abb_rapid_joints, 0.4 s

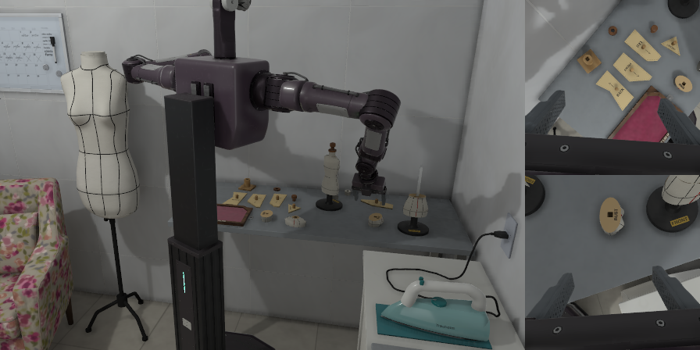R joints 80 85 -121 111 -19 -16 -92, 451 -358 171, 50 13 -85, 26 -97 0, 92. L joints 74 96 -63 132 -75 3 -77, 400 331 393, 35 -15 -92, -43 -90 -1, 110. Torso joints 923. Base. Camera -967 -1039 816, 71 61 -34, 65 -76 0
T_ROB_R: MoveAbsJ [80.3,84.5,-120.5,111.4,-19.4,-16.2,-91.7], vmax, fine, tool0;
T_ROB_R: g_MoveTo 92.5;
T_ROB_L: MoveAbsJ [73.7,96.4,-62.6,132.3,-75.1,3.5,-77.3], vmax, fine, tool0;
T_ROB_L: g_MoveTo 110.0;
Set_torso [923.2];
Set_base [0.0,0.0,0.0];

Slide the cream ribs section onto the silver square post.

T_ROB_R: MoveAbsJ [70.3,76.6,-123.5,124.2,-6.0,-45.5,-77.4], vmax, fine, tool0;
T_ROB_L: MoveAbsJ [73.7,96.2,-62.6,132.2,-75.1,3.4,-77.4], vmax, fine, tool0;
Set_base [-0.1,0.0,0.0];
